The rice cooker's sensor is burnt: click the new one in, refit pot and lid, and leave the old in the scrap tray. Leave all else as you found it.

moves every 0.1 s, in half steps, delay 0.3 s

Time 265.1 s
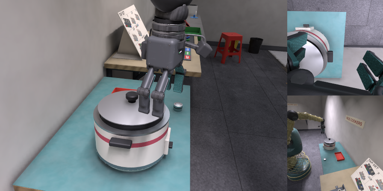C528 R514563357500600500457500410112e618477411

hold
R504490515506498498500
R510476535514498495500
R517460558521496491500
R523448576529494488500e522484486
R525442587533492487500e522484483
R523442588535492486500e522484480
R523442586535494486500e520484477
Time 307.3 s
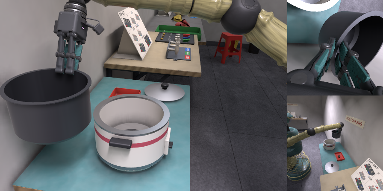C528 R451559396491586449485448416012e575526428

R598492551e596470578
R598492551e594478572
R596492552e593482567
R593494552e591486561
R584502546e580494551
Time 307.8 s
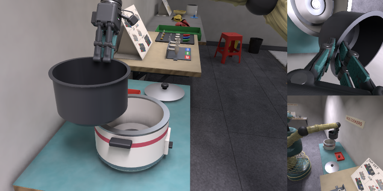C528 R476556409490586449485448416012e599514449

R568512536e564502544
R542532521e540510532
R520548510e517516525
R505558504e503520518
R501558502e498520514
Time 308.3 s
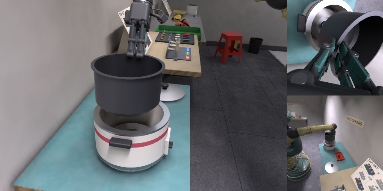C528 R498557421490585449485448416012e622511464

R502564499e495524516
R500570500e495526516
R500576500e492528516
R500576500e492528516
R502556499e494520512
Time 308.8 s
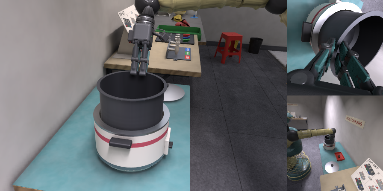C528 R500574422491586449485448416012e624516469

R502534499e496514508
R500518497e496510505
R502510499e498508504
R500508500e500506503
R500506500e498506504
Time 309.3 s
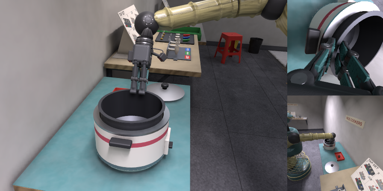C528 R500589422491585449485448416012e623521472

hold
R500506500
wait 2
R499504498500500500510
R499502498
hold
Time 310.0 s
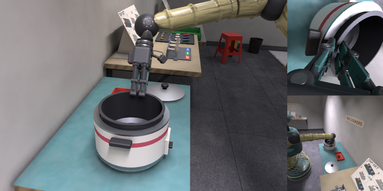C528 R500591422491585449485448416012e622522472

R501502504
R503480513
R504456522
R504436522
R507438522502500499540
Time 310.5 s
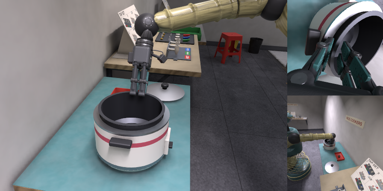C528 R500590422491585449485448416022e622522472

R513464536506500498540e517492502
R521494557510500497539
R529520579513500497500
R533532588516500498500
R536538591518500497500
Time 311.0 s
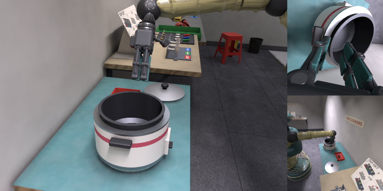C528 R502577430491586451485450415043e626518472

R536538591519500495500e528506516
R535540594519500495500e526510518
R537540593519500495500e525510516
R537540593520500497500
R536540591520500497500
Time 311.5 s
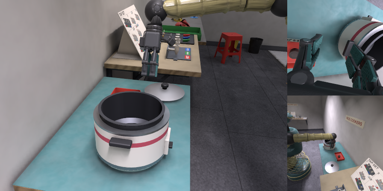C528 R511585454493593463483463409063e634519476

R536540591518500497500
R535538594518498497500e521512514
R535538594519498495500e518512514
R536538591520500497500e517510512
R533536588519500498500e516510511
